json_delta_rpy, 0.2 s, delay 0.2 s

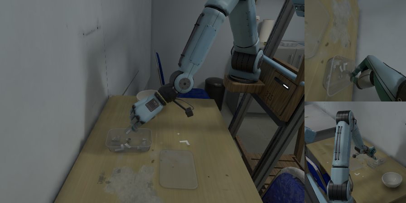R 748 333 82, 55 -29 -79, 51 86 4, 0, tips 15 38 124, 17 51 125, 6 45 62, -10 42 56, -22 41 51. Camera 660 990 524, 3 -89 -45, -100 -5 2

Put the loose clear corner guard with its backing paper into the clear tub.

{"arm": {"position": {"x": 1.3, "y": 0.3, "z": -22.4}}}
